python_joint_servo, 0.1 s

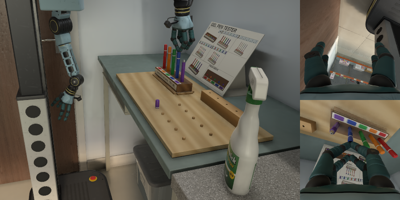R joints 79 46 -88 100 76 -78 -55, 507 -175 1102, 15 5 -99, -34 94 0, 0, tips 18 -5 130, 19 8 132, -19 5 131, -19 -7 131. L joints -12 21 -51 43 -147 48 -46, -21 283 643, -50 8 -86, 27 -93 -25, 112, tips 19 66 131, 19 -66 131, -19 -66 131, -19 66 131. Torso joints 900. Base. Camera 15 -1149 1323, 32 86 -40, 94 -32 5
right.servo_j([1.375, 0.811, -1.538, 1.751, 1.331, -1.358, -0.961])
right.gripper.move(0.000)
right.move_thumb(0.018, -0.005, 0.130)
right.move_index(0.019, 0.008, 0.132)
right.move_middle(-0.019, 0.005, 0.131)
right.move_ring(-0.019, -0.007, 0.131)
left.servo_j([-0.210, 0.366, -0.886, 0.751, -2.561, 0.839, -0.808])
left.gripper.move(0.112)
left.move_thumb(0.019, 0.066, 0.131)
left.move_index(0.019, -0.066, 0.131)
left.move_middle(-0.019, -0.066, 0.131)
left.move_ring(-0.019, 0.066, 0.131)
torso.move(0.900)
base.move(0.000, 0.000, 0.000)

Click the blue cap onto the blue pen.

right.servo_j([1.346, 0.795, -1.553, 1.720, 1.309, -1.323, -0.968])
right.move_thumb(0.018, 0.003, 0.127)
right.move_index(0.019, -0.008, 0.125)
right.move_middle(-0.019, -0.006, 0.125)
right.move_ring(-0.019, 0.005, 0.126)
left.servo_j([-0.210, 0.369, -0.886, 0.760, -2.561, 0.847, -0.806])
